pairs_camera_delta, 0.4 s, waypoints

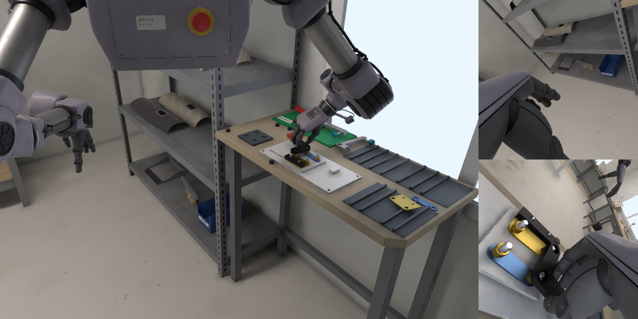R 226 -58 1303, -16 68 71, -91 18 -37, 19, tips 16 29 124, 22 63 125, 5 63 125, -12 43 55, -28 40 51. L -446 -4 1054, 0 87 49, 11 49 -87, 96, tips 15 12 123, 26 -105 124, 5 -106 125, -16 -106 122, -40 -102 103. Base. Camera 628, 0 -87 -49

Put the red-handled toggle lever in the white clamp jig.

R: position x=-1 y=+5 z=+0 rotation rx=-0.1 ry=+0.2 rz=-0.2 grip=-14 thumb thumb_x=+2 thumb_y=+27 thumb_z=-10 index index_x=-1 index_y=-14 index_z=-5 middle middle_x=+0 middle_y=-14 middle_z=-6 ring ring_x=+0 ring_y=+0 ring_z=+0 little little_x=+0 little_y=-1 little_z=+1 | L: position x=+0 y=+0 z=+0 rotation rx=+0.4 ry=+0.4 rz=+0.2 | base forward=+0 left=+0 turn_left=+0.0
